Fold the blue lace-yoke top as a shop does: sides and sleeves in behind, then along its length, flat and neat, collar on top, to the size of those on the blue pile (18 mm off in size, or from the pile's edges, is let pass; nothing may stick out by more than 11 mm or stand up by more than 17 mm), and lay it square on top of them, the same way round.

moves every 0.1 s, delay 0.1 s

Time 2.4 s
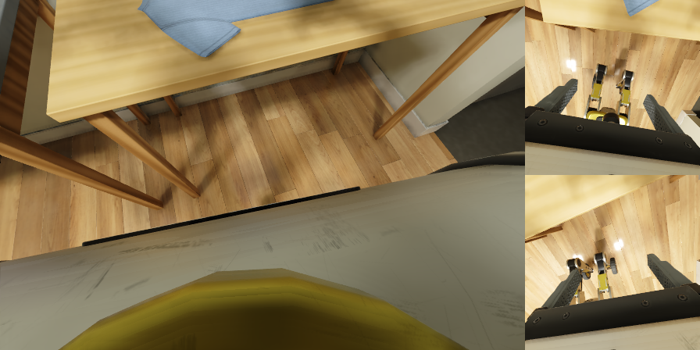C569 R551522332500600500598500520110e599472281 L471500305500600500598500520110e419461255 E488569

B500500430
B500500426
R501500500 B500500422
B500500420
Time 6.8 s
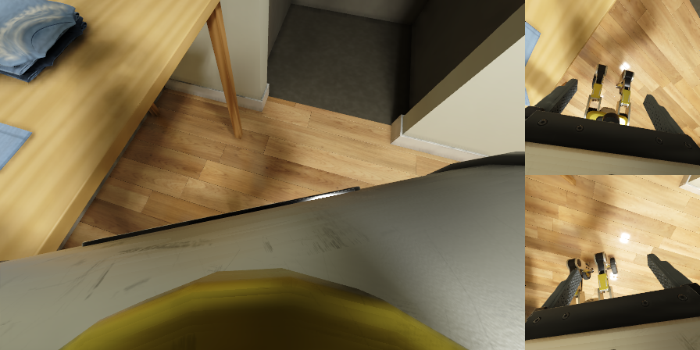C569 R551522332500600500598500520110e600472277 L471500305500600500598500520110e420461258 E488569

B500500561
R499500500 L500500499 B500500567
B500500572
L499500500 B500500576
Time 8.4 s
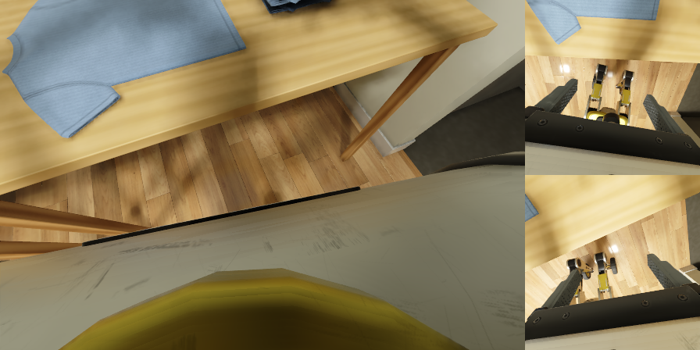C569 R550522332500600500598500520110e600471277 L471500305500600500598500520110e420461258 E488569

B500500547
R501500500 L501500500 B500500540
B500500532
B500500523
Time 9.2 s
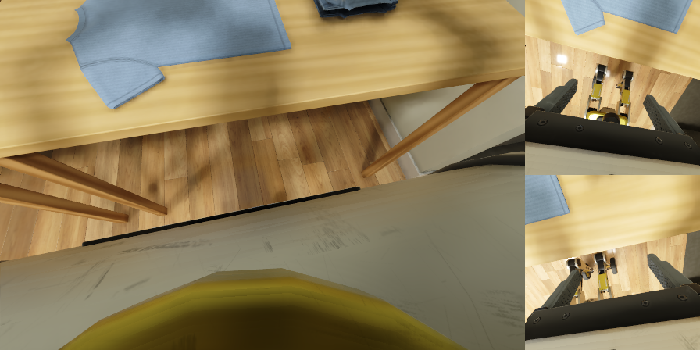C569 R551522332500600500598500520110e600472279 L471500305500600500598500520110e420461257 E488569

hold
hold
hold
R500497500 L500497500
R500491500e500491500 L500491500e500491500
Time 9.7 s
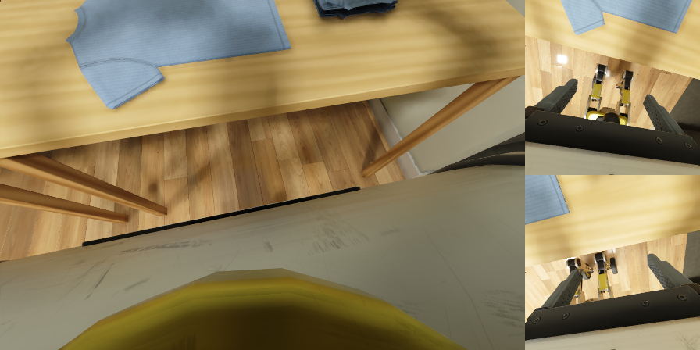C569 R551521332500600500598500520110e600472279 L471500305500600500598500520110e420461257 E488569

R500484500e500483500 L500485500e500483500
R500479500e500479500 L500479500e500479500
R500476500e499479500 L500475500e501479500
R500475500e499478500 L500475500e501479500
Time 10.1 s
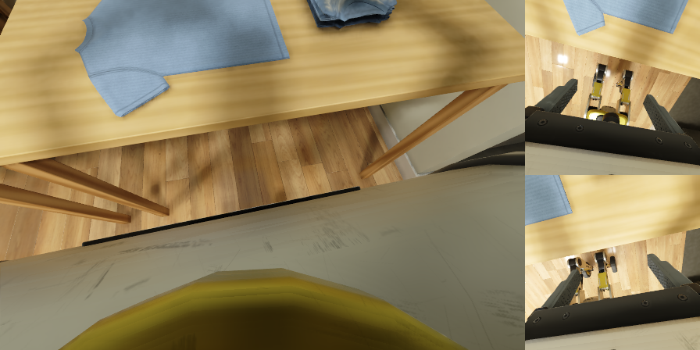C569 R551521332500600500598500520110e600473279 L471499305500600500598500520110e420462257 E488569

R500478500e500479500 L500478500e500479500
R500480500e500479500 L500480500e500479500
R500480500e500479500 L500480500e500479500
R500479500e500479500 L500480500e500479500
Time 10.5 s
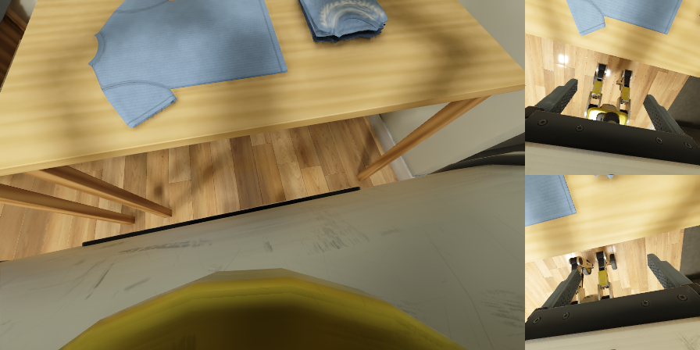C569 R551520332500600500598500520110e599472279 L471499305500600500598500520110e420462257 E488569

R500478500e500479500 L500478500e500479500
R500479500e500479500 L500479500e500479500
R500479500e500479500 L500479500e500479500
R500480500e500479500 L500480500e500479500
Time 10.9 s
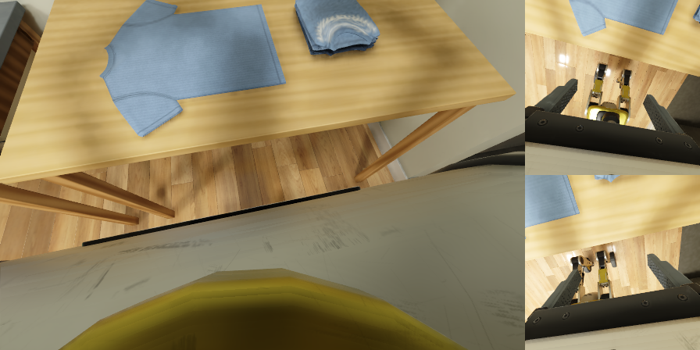C569 R551520332500600500598500520110e599472279 L471499305500600500598500520110e420462257 E488569

R500480500e500479500 L500480500e500479500
R500481500e500480500 L500480500e499479500
R500483500e501480501 L500483500e499480500
R500489500e501484501 L500489500e498484500
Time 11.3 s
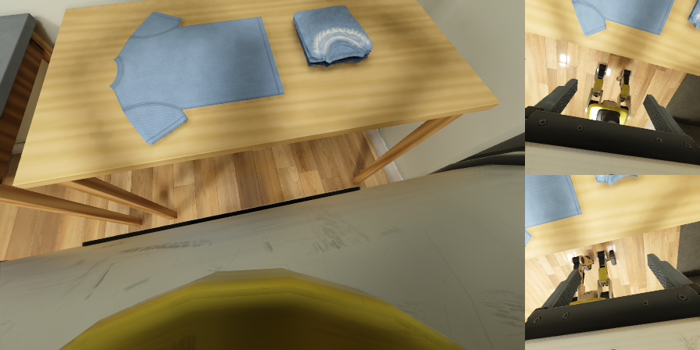C569 R551520332500600500598500520110e599472279 L471499305500600500598500520110e420462257 E488569

R500495500
R500499500
hold
hold
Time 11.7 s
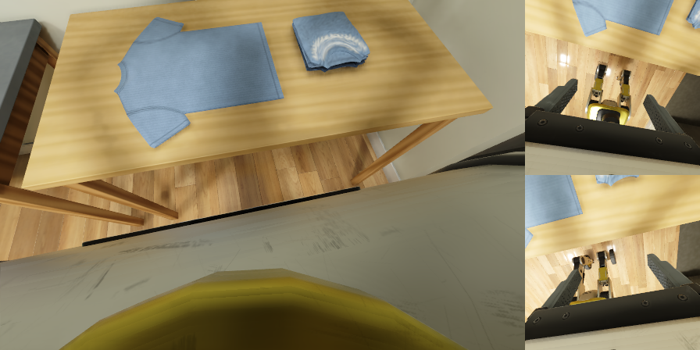C569 R551522332500600500598500520110e600472279 L471500305500600500598500520110e420461257 E488569

hold
L500499500 E500491
E500467
E500436
E500410
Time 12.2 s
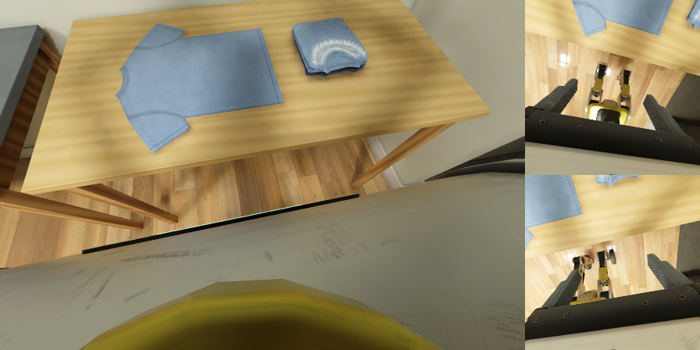C566 R551522331500600500598500520110e600472278 L471501304500600500598500520110e420462256 E488566

E509412
E523441
hold
hold
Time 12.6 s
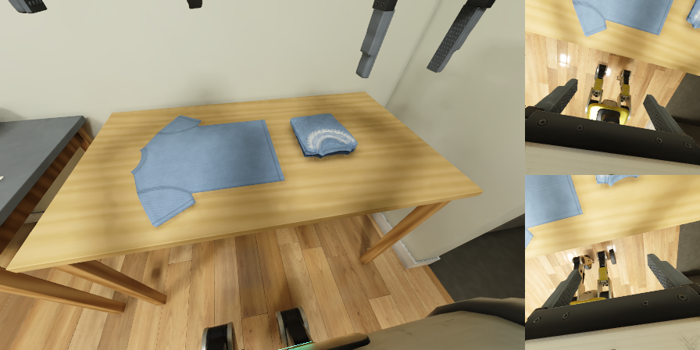C546 R554528324500600500599500517110e601478270 L474507300500600500599500517110e421468254 E490547

hold
hold
hold
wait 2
B502500500
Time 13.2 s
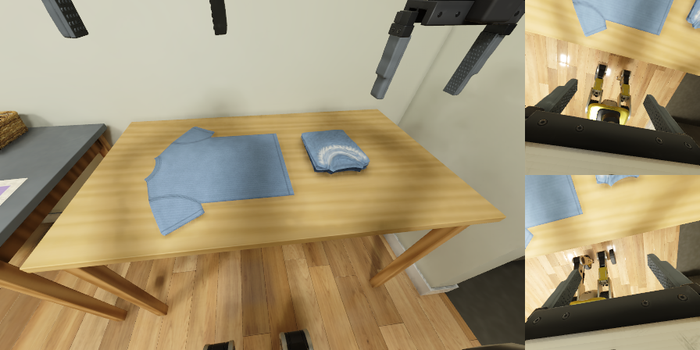C544 R559529321500600500599500512110e603479265 L477508301500600500599500512110e422469257 E493545

B512500500
B526500500
B533500500
B529500500
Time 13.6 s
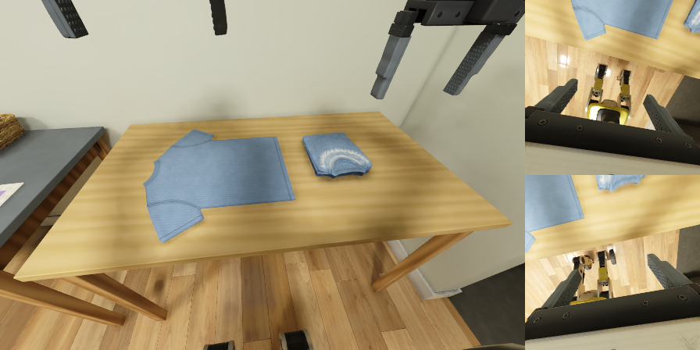C544 R559529321500600500599500512110e603479263 L477508301500600500599500512110e422469255 E493545

B514500500
hold
hold
hold
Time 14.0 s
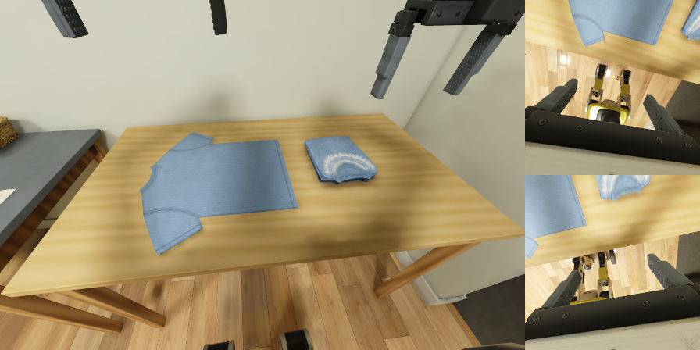C544 R559529321500600500599500512110e603479265 L477508301500600500599500512110e422469258 E493545

R500501502
hold
hold
hold
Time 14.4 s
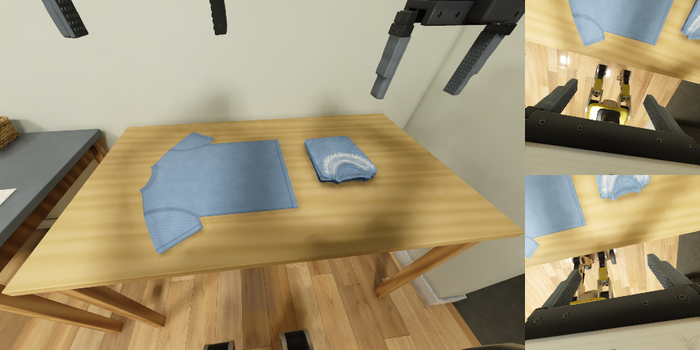C544 R559529321500600500599500512110e603479265 L477508301500600500599500512110e422469257 E493545

hold
hold
R502499500500501500500
R504498500501504500500
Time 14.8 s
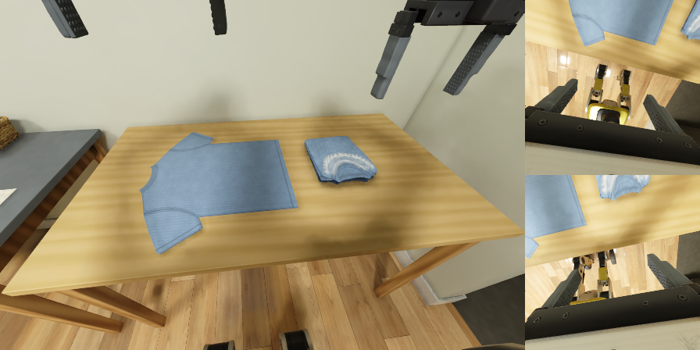C544 R559529321500600500599500512110e603479265 L477508301500600500599500512110e422469257 E493545

R507497500502506501500
R510495500503508501500
R514494500504511502500
R516493500504514502500
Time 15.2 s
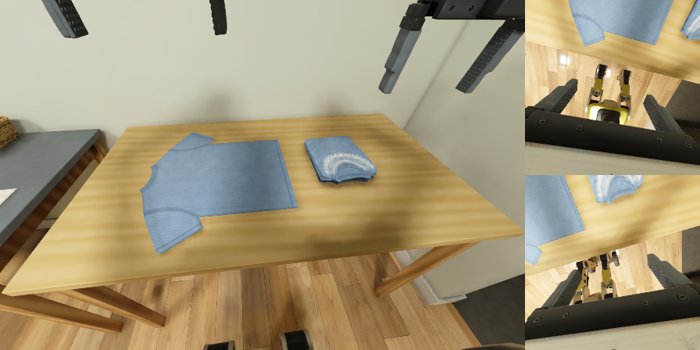C544 R562527321499600503600501502110e605480262 L477508301500600500599500512110e422469257 E493545

R518493500505516503500
R520492499505517504500
R522492498505519504500
R523493498506521505500
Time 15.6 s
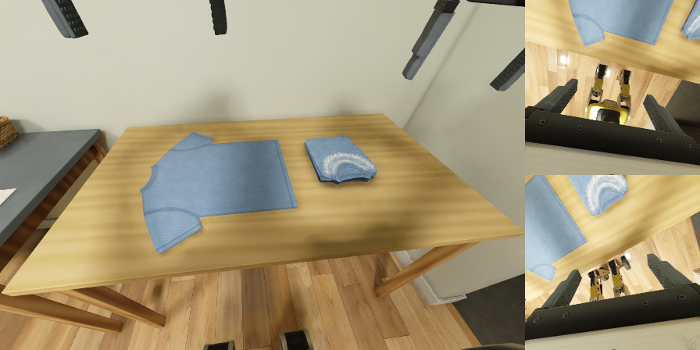C544 R570524321495599511597507478110e610483256 L477508301500600500599500512110e422469257 E493545

R523494497506523507500
R523495497505524509500
R523496497505524510500
R522498497505525510500
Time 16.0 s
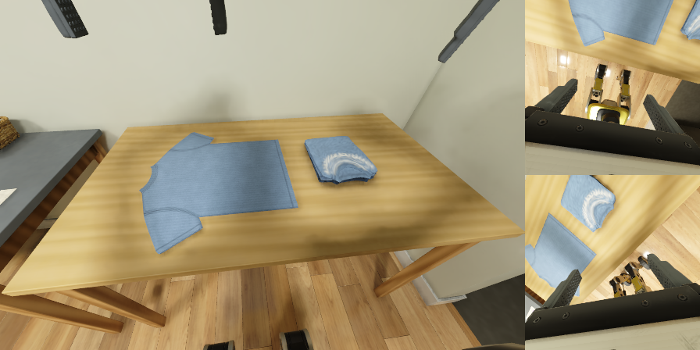C544 R580522320490597522582521447110e617489248 L477508301500600500599500512110e422469257 E493545

R520500498505525512500
R517501499504525514500
R513502500503524515500
R510503502502524516500
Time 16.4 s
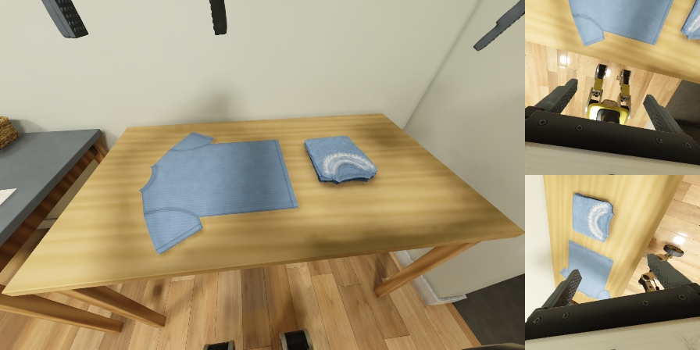C544 R589521319482592534552539424110e624501242 L477508301500600500599500512110e422469257 E493545

R505504504502523517500
R501504506501522517500e509531502
R496503508500520517500e507530508
R491501510500518518500e505529513
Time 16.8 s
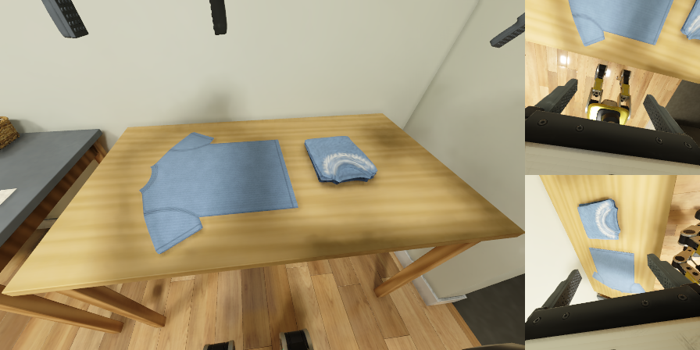C544 R590523321472585544512549414110e629514241 L477508301500600500599500512110e422469257 E493545

R486499512500517518500e503527517
R481499513498516518500e502524522
R475501516497514517500e498523529
R467505521495510516500e494520537 Le499500500
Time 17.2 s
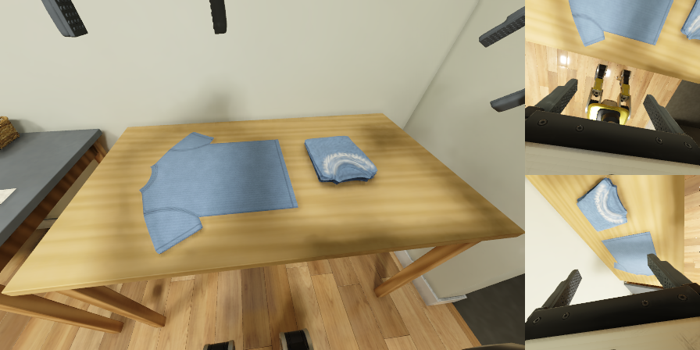C544 R583523327462577551477546414110e630525248 L477507301500600500599500512110e422469257 E493545

R460515526491506513500e490517543 Le500500501
R455527527489502508500e486512545
R454539525487497502500e484510542
R454546521487494498500e481508540
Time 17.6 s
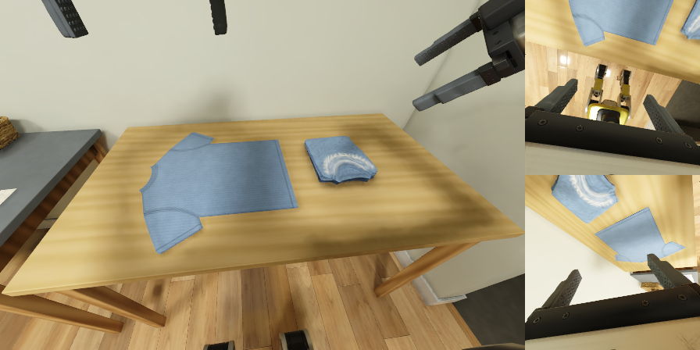C544 R566532337453577543465529411110e626533266 L477508301500600500599500512110e422469257 E493545

R455550517488493495500e479508537
R457552511489492493500e477506535
R459552506489491492500e476506532
R462550502491492491500e475503530
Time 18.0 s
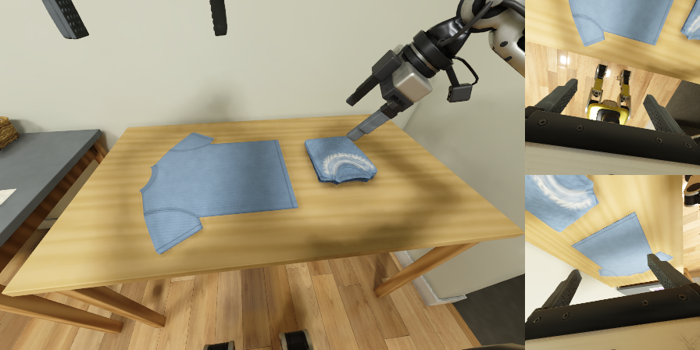C544 R546553344457587523478514404110e617536282 L477508301500600500599500512110e422468257 E493545

R465547498492492489500e476501526
R470544496494492489500e475500524
R474541494495492489500e474501522
R478538493496492489500e476500519
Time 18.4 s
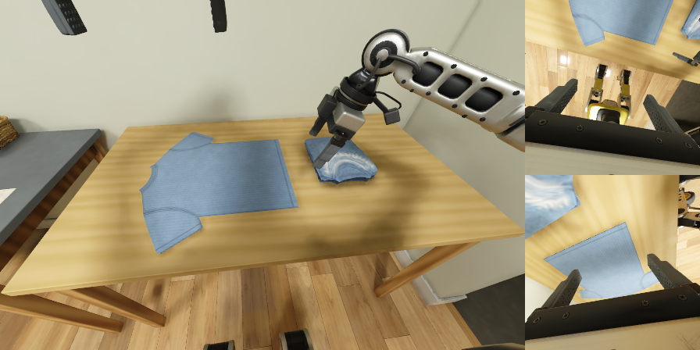C544 R532573343469595508491505401110e606537294 L477507301500600500599500512110e422469257 E493545

R482535493497493489500e477498517
R486530494498494489500e479500514
R489526494499494490500e479499513
R491523494499494491500e483498510
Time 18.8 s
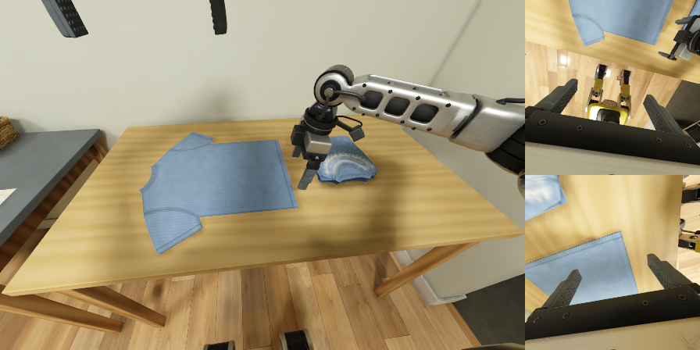C544 R524588340485599501502501400110e595537302 L477508301500600500599500512110e422469257 E493545

R493519496500495493500e485499508
R495516496500496494500e488499506
R497513497500497494500e490497505
R498509498500498496500e492498504
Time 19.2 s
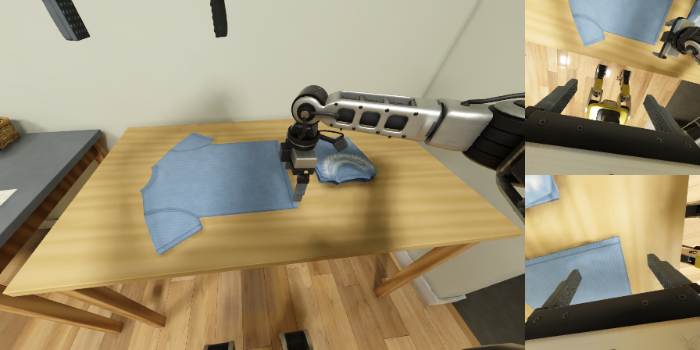C544 R522597338496600500509500400110e589537306 L477508301500600500599500512110e422469257 E493545

R499506499500498497500e496498502
hold
hold
hold
L500501501
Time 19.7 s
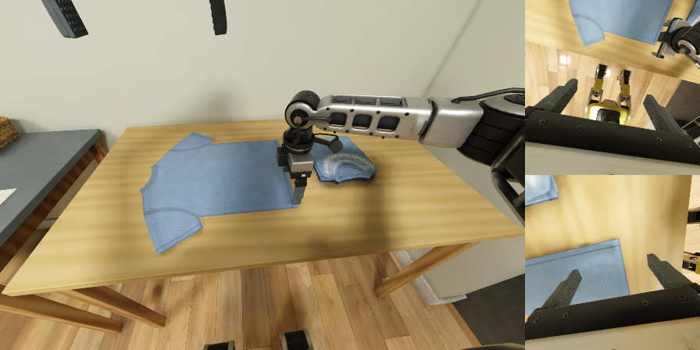C544 R521598338500600500511500401110e586536307 L477508301500600500599500512110e422469257 E493545

L498504502500497500500
L496509505499494500500e496505506
L493514509499490500500e493509511
L491519512499487501500e490513515
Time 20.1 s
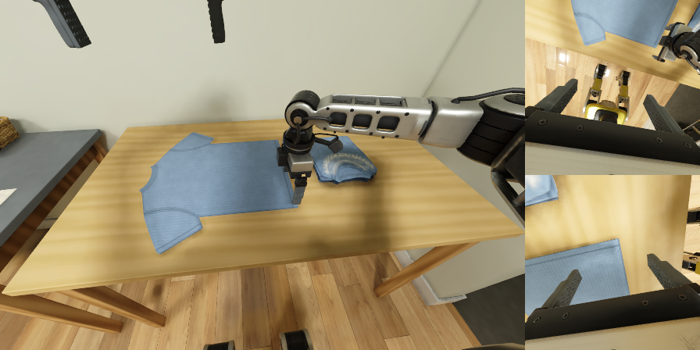C544 R521598338500600500511500401110e586536307 L476510302500600499598500518110e421469258 E493545

L488524514499483501500e487516517
L487530516499480501500e485520519
L485535517499477501500e484525520
L484540517499475501500e482529520
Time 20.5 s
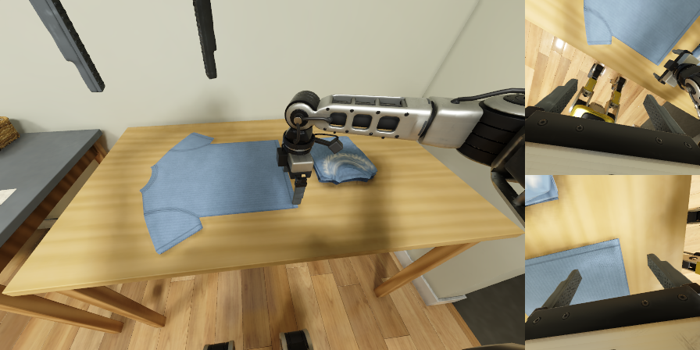C544 R521598338500600500511500401110e586536307 L471522309499600498590502544110e416477265 E493545

L483544517499472501500e480533519
L483547515499470501500e480536518
L483550513500468501500e479539516
L483552510500467501500e479541512
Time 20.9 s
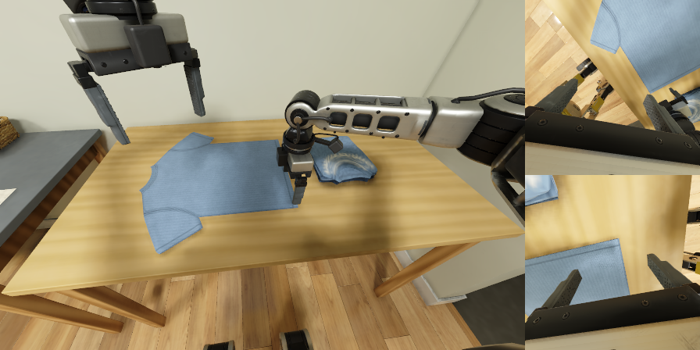C544 R521598338500600500511500401110e586536307 L463541315499600495563504577110e408490274 E493545

L483553507501467501500e480543509
L484552505501466501500e481543505
L485551502501466501500e482540501
L485549499501467501500e483540498
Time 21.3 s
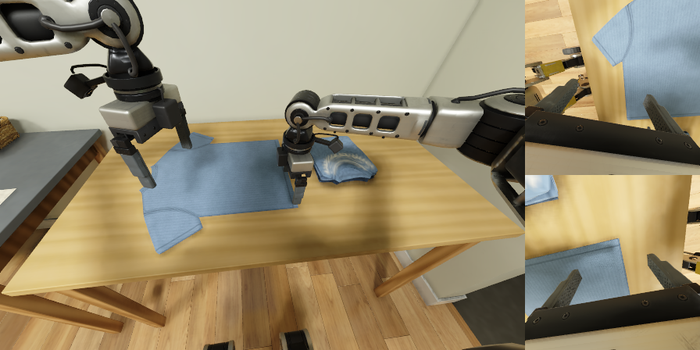C544 R521598338500600500511500401110e586536307 L456564318500600496518504598110e399508278 E493545

L486546496501469501500e483538494
L487543494501470500500e486534492
L488538492501472500500e486531489
L489533492502475501500e489527490
